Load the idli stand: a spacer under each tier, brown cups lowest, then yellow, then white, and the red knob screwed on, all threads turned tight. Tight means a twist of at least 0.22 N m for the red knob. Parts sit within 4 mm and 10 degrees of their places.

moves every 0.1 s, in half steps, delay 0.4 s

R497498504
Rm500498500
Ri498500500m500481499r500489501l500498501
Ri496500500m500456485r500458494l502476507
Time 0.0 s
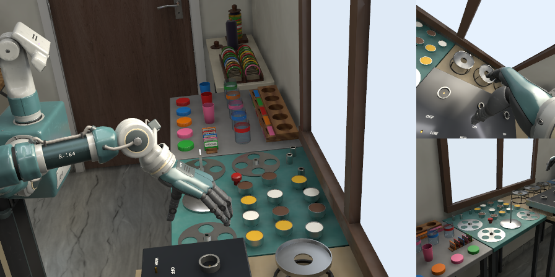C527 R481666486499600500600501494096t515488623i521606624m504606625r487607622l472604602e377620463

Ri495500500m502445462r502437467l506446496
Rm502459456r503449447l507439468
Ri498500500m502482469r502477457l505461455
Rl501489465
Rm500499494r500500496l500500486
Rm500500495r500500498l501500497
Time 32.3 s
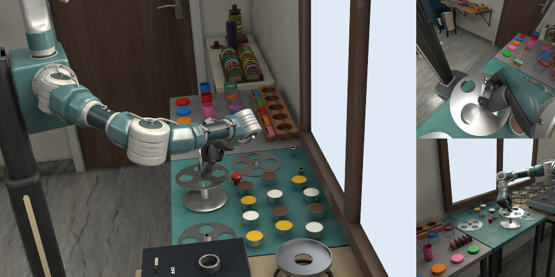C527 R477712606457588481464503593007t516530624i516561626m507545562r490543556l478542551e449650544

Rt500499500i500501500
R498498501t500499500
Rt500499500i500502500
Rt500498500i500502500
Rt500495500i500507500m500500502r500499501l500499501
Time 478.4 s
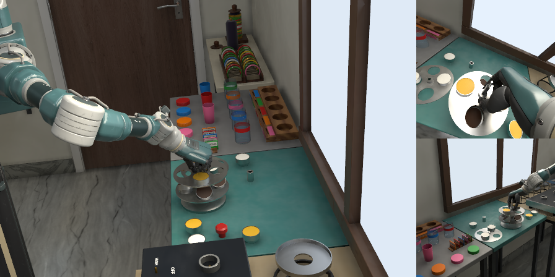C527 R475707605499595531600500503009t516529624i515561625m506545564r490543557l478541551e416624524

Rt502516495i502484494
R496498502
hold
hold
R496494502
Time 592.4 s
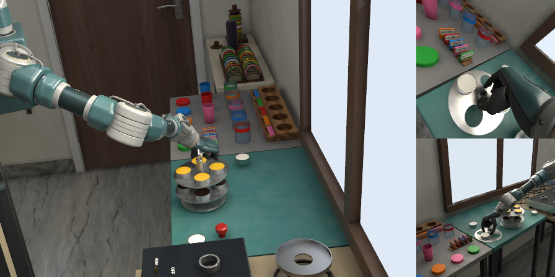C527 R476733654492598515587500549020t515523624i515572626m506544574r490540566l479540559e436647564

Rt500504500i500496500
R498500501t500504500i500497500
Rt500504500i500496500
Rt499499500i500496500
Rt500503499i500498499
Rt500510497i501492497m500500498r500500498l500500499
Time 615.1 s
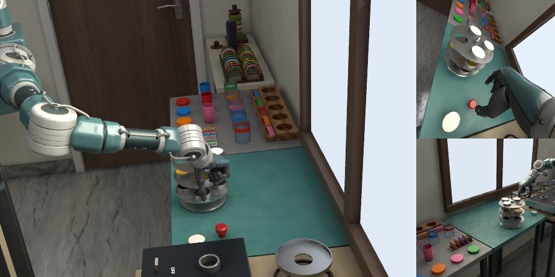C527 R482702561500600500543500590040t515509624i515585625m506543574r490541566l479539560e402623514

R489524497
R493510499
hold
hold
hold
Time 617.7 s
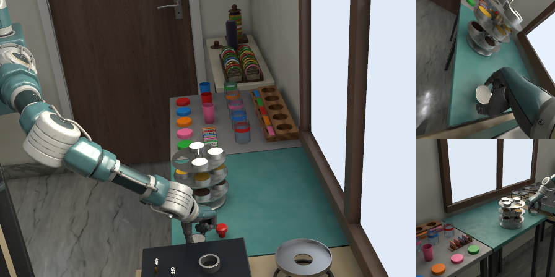C527 R472729548500600500543500590031t514514624i515578626m506543574r490541566l479539560e402629515

Rt501512499i501489498
Rm500500497r500500497l501500497
R496488502t501513498i501489498m500500497r500500497l501500498
R496470502m500500497l501500498
R490442507500498500500m500500497r500500497l500500498
R482416518500496500500
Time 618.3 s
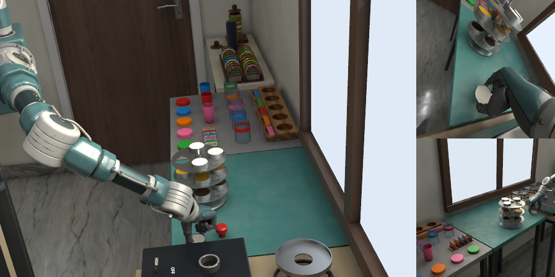C527 R472730548500600500543500590028t515516624i515574625m506543572r490541563l479539557e402629515

R471396535500492500500m500500497r500501497l500500498
R461388554500490500500
R453392574501486502500t500511499m500500497r500501498l500501498
R452400589501486502500
R457412604500484500500m500501498r499501498
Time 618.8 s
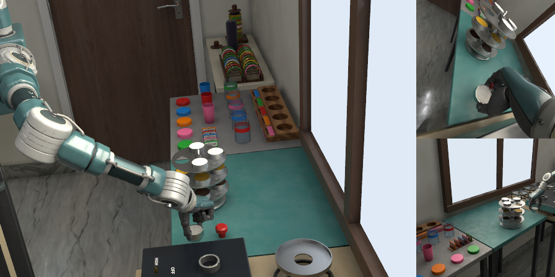C527 R470720550500600500542500591027t515516624i515574625m507544567r490540560l479539554e398624512

R466424615502484499500
R477438625503484501500t501512498m500501499r499501499l500501499
R492450631501486502500
R504468624500488500500e575530535
R514488608500490500500
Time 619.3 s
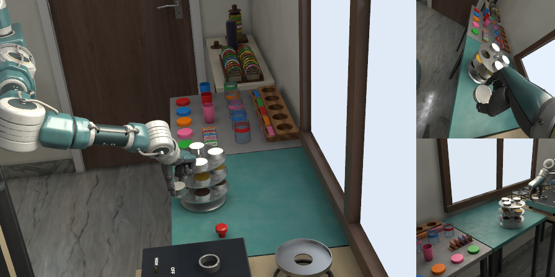C527 R460695568500600499531501595028t514516624i515574625m507544564r490542557l479540552e390616508

R516506578
R510522545501496502500
R504524520
R499516507
R497504504501500497500
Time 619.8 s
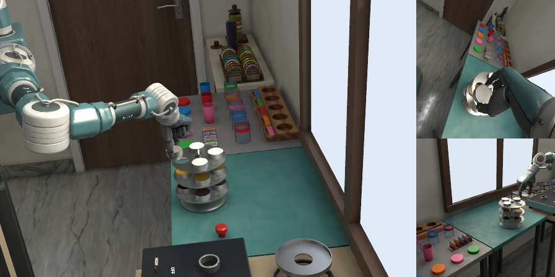C527 R460684598500600500520500598028t515516624i515574625m507545563r490542556l478541551e404622515

hold
hold
hold
hold
hold
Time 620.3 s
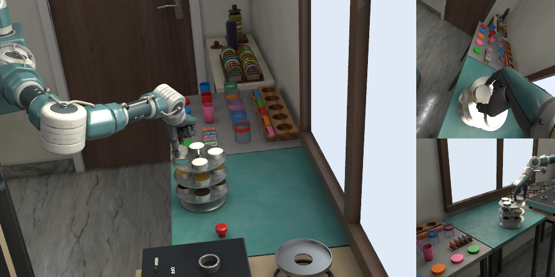C527 R461689604500600500518500598028t515516624i515574625m507545563r490542556l478541551e409625518

R499502503
R502504504498500501500
R505506504
R505506504498500501500
R502508504
R499510503
R498510501
R498510501
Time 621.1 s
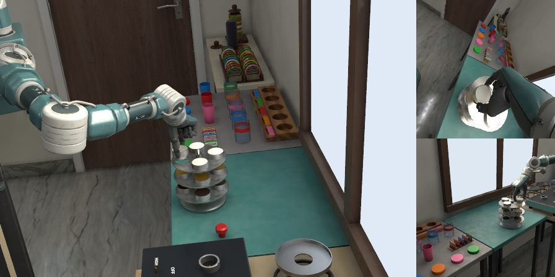C527 R462689604500600500518501598028t515516624i515574625m507545563r490542556l478541551e410625519

R496508502
R496508502
R496508502
R498510501
R498508501t500506499i501494499
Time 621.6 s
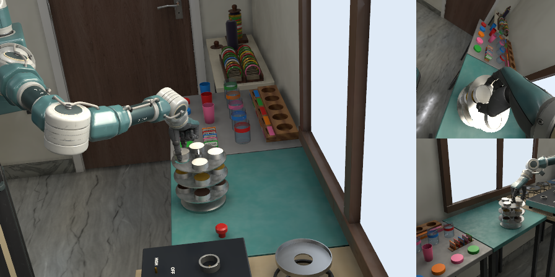C527 R463692604499600499518501598028t515516624i515574625m507545563r490542556l478541551e411626520

Rt501500500i500499500
R496500502t500499500i500501500
Rt500499500i500502500
Rt500498500i500502500
Rt500497500i500503500
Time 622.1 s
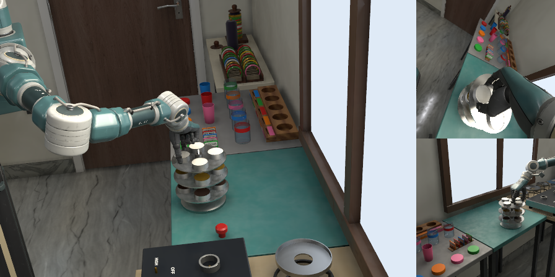C527 R463694604499600499518501598028t514516624i515574625m507545563r490542556l478541551e411627520

Rt500495500i500506500m500499504r500500503l500500502
Ri500506500m500498507r500499504l500499503
Rt500498500m500499509r501497504l501498506
Rr500499505
Rm500501504l500500503
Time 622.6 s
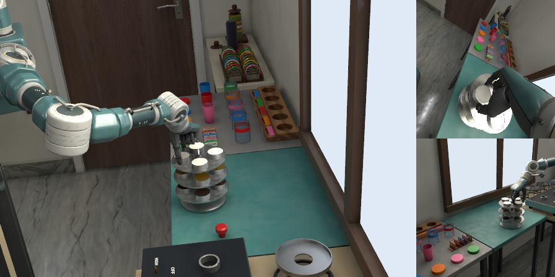C527 R463695604499600499518501598033t515513624i515578625m507545563r490542556l478541551e411627520

Rr500500504l500500502
Rm500500502r500500502l500500502
Rr500500502
Rr500500502
hold
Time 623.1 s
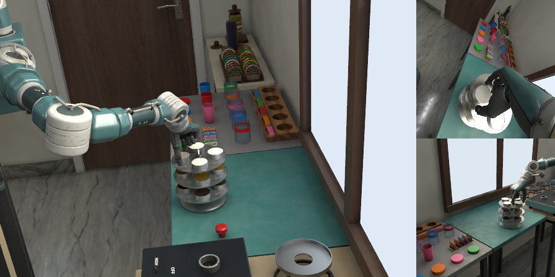C527 R463695604499600499518501598039t515510624i515583625m507543573r490541563l478540557e411627520

hold
R500478496
R508458485502500499500t500503500i500497500
R526442455t500505500i500494500
R543446423
R559466397t500499500i500499500
R564494385t500504500i500496500m500500499r500500499
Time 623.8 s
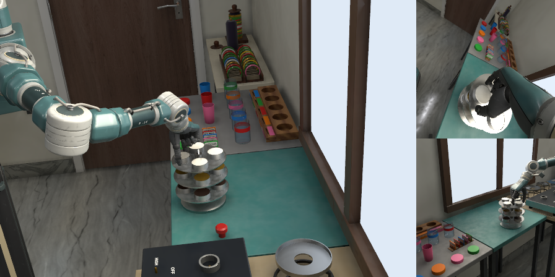C527 R463694604499600499518501598039t515510624i515583625m506543574r490540566l478540559e411627520

R564526385t500501500i500499500m499500500r500500499
R562550391t500502500i500498500
R555580406t500501500i500501500r500500501e527524522
R545600422r500500501e533528528
R529612444m501500500e533540532
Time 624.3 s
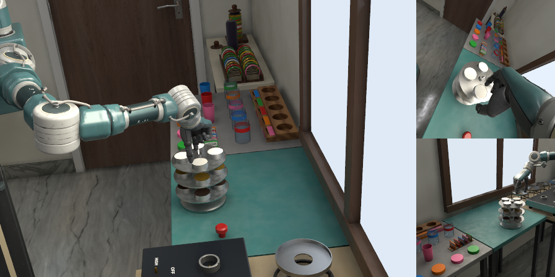C527 R474684584500600500518500598032t515513624i515578625m506543574r490540566l478540559e406624517

R519610463e529548534
R507588483
R502558495498498496500
R498528501
R496512500
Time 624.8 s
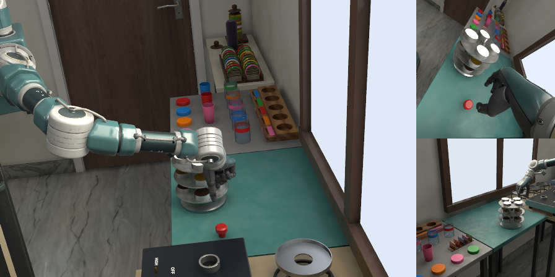C527 R488704562499600501518499598029t515516624i515577625m506543574r490540566l478540559e412630521

hold
R498500501
R499498503
hold
hold
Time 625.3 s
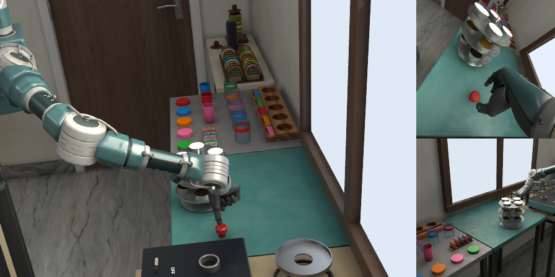C527 R489719559500600500517500598029t515516624i515577625m507543574r490540566l478540559e415636526

hold
hold
R496514502498502501500
R495530503
R495542503
R496538502t500503500i500498500
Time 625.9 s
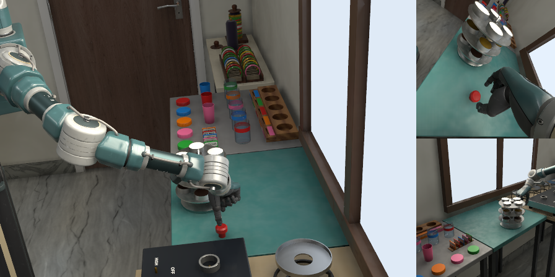C527 R489719559500600500517500598029t515516624i515577625m507543574r490540566l478540559e415636526

R496532502t500505500i500495500
R496522502
R496512500t500504500i500496500
Rt500504500i500496500
Rt500504500i500496500
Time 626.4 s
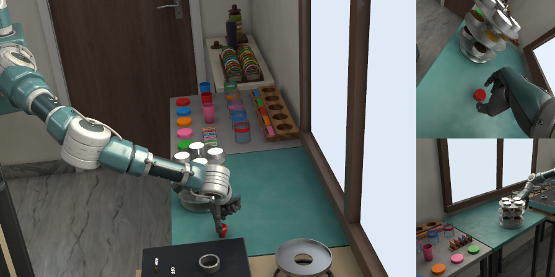C527 R489727560500600499518501598028t515517624i515576625m507543574r490540566l478540559e416640528

Rt500504500i500496500
Rt500504500i500496500
Rt500502500i500498500
Rt500508498i501492498m500500498r500500498l501500499
Rt501514496i502486496m500500497r500500497l501500497
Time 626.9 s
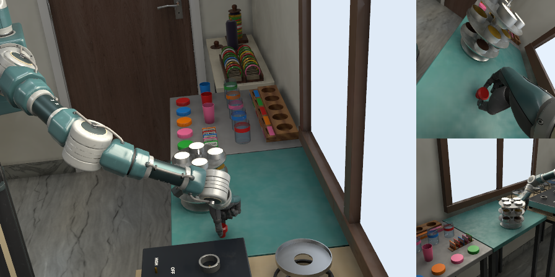C527 R489729559500600499518501598018t515523624i515570625m507543574r490540566l478540559e417642529

Rt501515496i502485496m500500497
R496488502t501516496i502485496m500500497r500500497
R496468502502500499500m500500497r500500497l501500498
R496440505m500500497l501500498
R490414507t502515496m500500497r500500497l500500498
R482390514e476444463
R475374522m500500497r500501497l500500498e471438461
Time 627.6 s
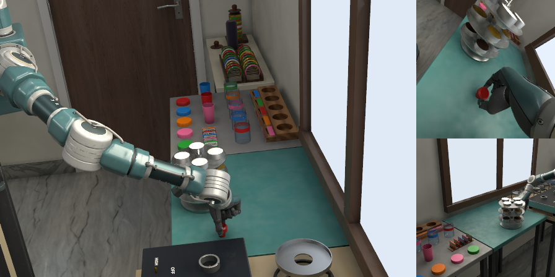C527 R489729559500600499518501598015t515525624i515568625m507543571r490540563l479540557e417642529

R466372538
R456380555m500500497r500501498l500501498
R453394574
R454410594501500502500m500501498r499501498
R462430613
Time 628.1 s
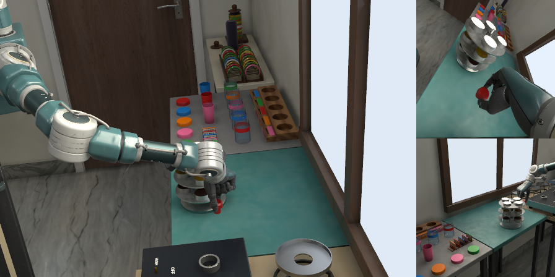C527 R486707562500600500518500598015t515525624i515568625m507544566r490540559l479540554e411630521

R474452627m500501499r500501499l500501499
R492470626
R508486618r500502499e558516546
R514500592e553510545
R515508562
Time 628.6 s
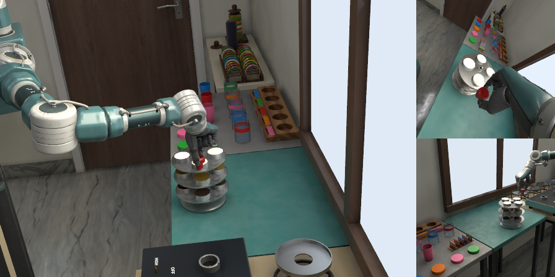C527 R476682581500600500518500598015t515526624i515568625m507544563r490541556l478541552e406623516

R509508534
R504506516
R499502507
hold
hold
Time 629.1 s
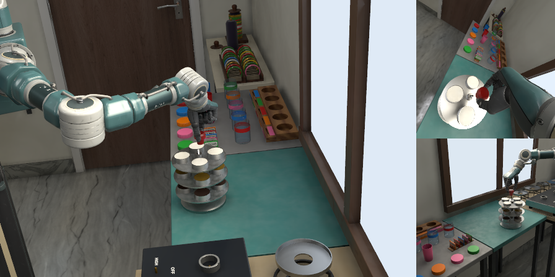C527 R478680607500600500518500598016t515526624i515568625m507545562r490543556l478542551e418626526

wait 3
R496500500
R492502497
R490502494
R489502492
R489502492
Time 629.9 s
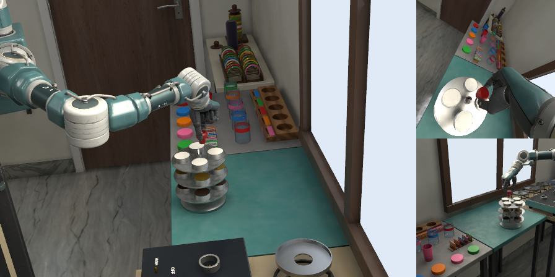C527 R479681609500600500518500598016t515526624i515568625m507545562r490543556l478542551e420626528

R490502494
R490502494
R488502495
R488504495
R491506496
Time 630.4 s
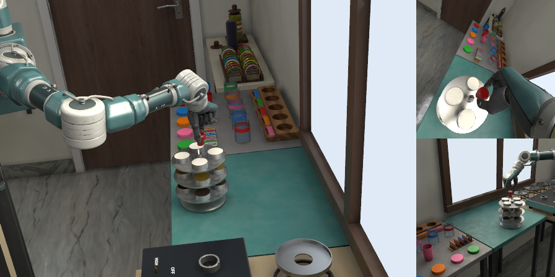C527 R477681607500600500518500598016t515526624i515568625m507545562r490543556l478542551e418626526

R494508497
R496510500
R496510502
R496510502
R498510501
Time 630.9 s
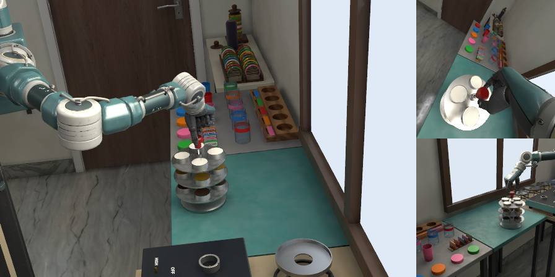C527 R475683605500600500518500598016t515526624i515568625m507545562r490543556l478542551e416626524

R498508501
R498506501
R496504502
R496504502
hold
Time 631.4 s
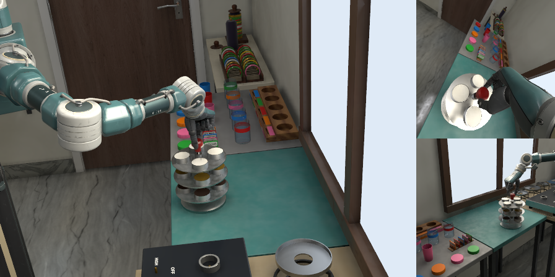C527 R475685605500600500518500598016t515526624i515568625m507545562r490543556l478542551e416627524

hold
R496500502498504501500t500513497
R496500502498514501500i502487497
R496500502500528500500t500512497
R497500499499542498500i502488497
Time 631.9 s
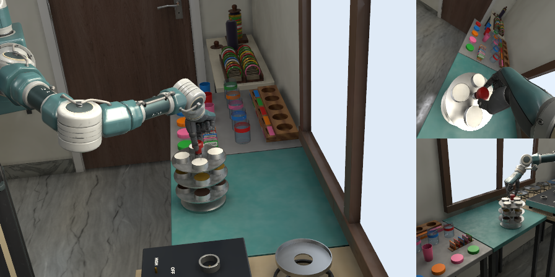C527 R475687605500600500518500598016t515526624i515568625m507545562r490543556l478542551e416627525

R497502499499556498500t502512497
R497502499500570500500t503511498
R496502500500580500500
R496502502500588500500
R496502502500592500500
